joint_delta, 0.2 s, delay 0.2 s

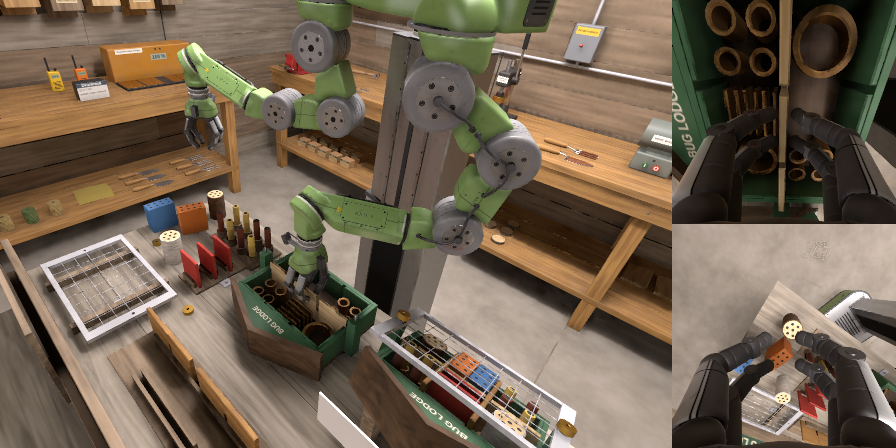R joints 56 -23 93 41 121 147 -76, 306 -531 1063, 0 0 -100, -78 63 0, 25, tips 18 -21 146, 18 21 147, -18 21 147, -18 -20 147. L joints -42 -56 59 91 37 -114 95, 240 54 885, 1 0 -100, -97 -26 -1, 14, tips 18 15 146, 18 -16 146, -18 -16 146, -18 14 146. Torso joints 825. Base. Camera 576 656 1581, -46 -68 -57, -85 52 7

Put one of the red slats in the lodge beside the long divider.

R500500506496496505496501t500500500i500500500m500500500r500500500 L501494508518516470515501t500501500i500500501m500499501r500502500 T497 B500500500
